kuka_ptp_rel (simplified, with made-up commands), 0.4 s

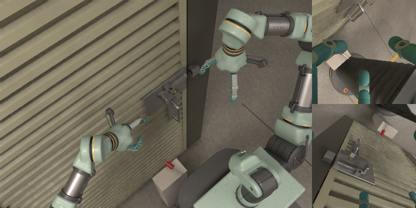R joints 150 41 -101 101 -93 139 102, 322 -207 1378, 0 0 -100, 0 100 0, 142, tips 0 -82 147, 71 41 147, -71 41 147. L joints 103 54 -73 119 -88 80 -44, 429 110 1239, 17 -65 -74, -8 -76 64, 63, tips 0 47 147, 31 -18 147, -31 -18 147. Torso joints 425. Camera 29 224 2176, 41 -22 -89, -62 -78 -10

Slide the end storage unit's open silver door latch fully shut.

L: PTP_REL {A1 -17.49, A2 8.23, A3 4.64, A4 7.31, A5 4.88, A6 -24.14, A7 1.38}
L: GRIP(32.4)
L: SET_thumb({thumb_x 0.0, thumb_y -17.6, thumb_z -0.9})
L: SET_index({index_x -6.6, index_y 3.6, index_z 0.0})
L: SET_middle({middle_x 7.0, middle_y 4.2, middle_z -0.8})
